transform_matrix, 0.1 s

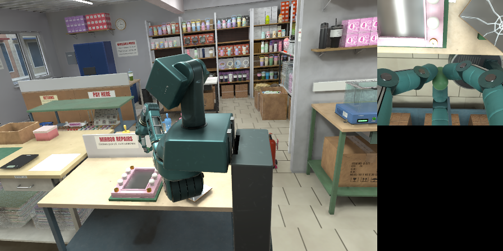R 423 -482 290, 0 -1 -100, -92 38 -1, 9, tips 0 -12 151, 11 6 151, -13 7 151. Base. Camera -116 560 827, 26 -90 -35, -97 -24 -9
matrix: -0.385 -0.923 0.003 0.423 -0.923 0.385 -0.008 -0.482 0.006 -0.006 -1.000 0.290; gripper: 0.009; thumb: 0.000 -0.012 0.151; index: 0.011 0.006 0.151; middle: -0.013 0.007 0.151
base: 0.000 0.000 0.000

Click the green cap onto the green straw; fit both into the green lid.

matrix: -0.385 -0.923 0.005 0.423 -0.923 0.385 -0.007 -0.482 0.004 -0.007 -1.000 0.290; gripper: 0.041; thumb: -0.001 0.020 0.126; index: -0.029 -0.014 0.112; middle: 0.029 -0.017 0.108
base: -0.057 -0.003 0.114
